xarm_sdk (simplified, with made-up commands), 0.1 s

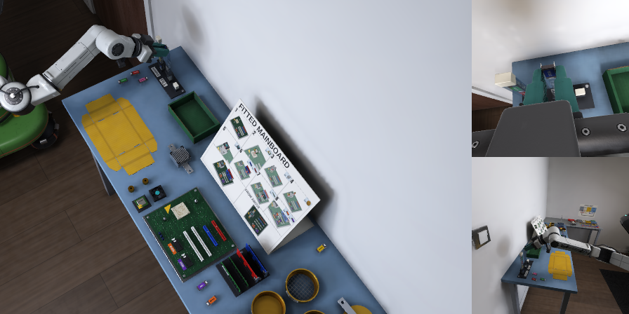R 630 705 988, -4 80 -60, 100 6 0, 15. Base. Camera 1763 242 2425, -39 29 -88, 51 86 6
arm.set_servo_cartesian([630.2, 704.7, 987.6, -179.9, -52.9, 93.1])
arm.set_gripper_position(134)
base.move(0.0, 0.0, 0.0)

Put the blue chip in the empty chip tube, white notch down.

arm.set_servo_cartesian([630.1, 704.3, 983.3, -179.9, -52.9, 93.1])
arm.set_gripper_position(86)
